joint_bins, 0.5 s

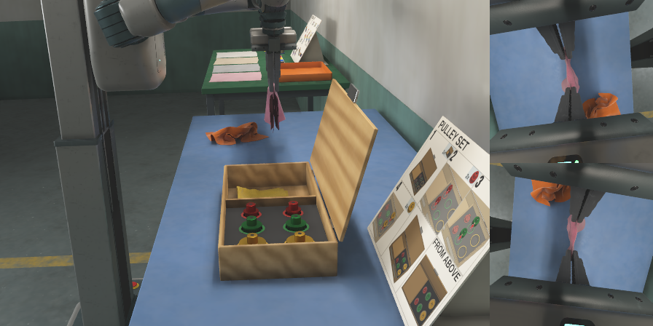R joints 109 16 -108 120 -81 63 -170, 455 27 1034, 0 14 -99, 100 0 0, 5. L joints 92 40 -89 130 93 -83 0, 456 122 1032, 0 -14 -99, -100 0 0, 2. Torso joints 753. Base. Camera 350 -1628 1379, 0 94 -33, 100 -2 -4

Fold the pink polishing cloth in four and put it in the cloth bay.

128 128 128 128 128 128 128 12 128 128 128 128 128 128 128 0 128 128 128 128
